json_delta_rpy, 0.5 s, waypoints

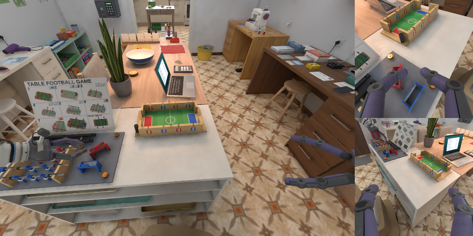R 320 -270 321, 42 79 -46, 89 -45 3, 126, tips 0 -74 146, 0 74 147. L 358 423 181, 59 -49 -64, -65 -76 -2, 22, tips 0 20 146, 0 -19 147. Base. Head 7 45. Camera 98 10 652, 70 9 -71, 12 -99 0

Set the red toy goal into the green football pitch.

{"right": {"position": {"x": 0.1, "y": 0.0, "z": 0.0}}, "left": {"position": {"x": 68.4, "y": 14.5, "z": -71.3}, "rotation": {"roll": -0.8, "pitch": 0.9, "yaw": 1.5}, "thumb": {"thumb_x": 0.0, "thumb_y": 0.2, "thumb_z": 0.5}, "index": {"index_x": 0.0, "index_y": -0.1, "index_z": -0.5}}, "base": {"forward": 0.0, "left": -0.1, "turn_left": 0.0}}
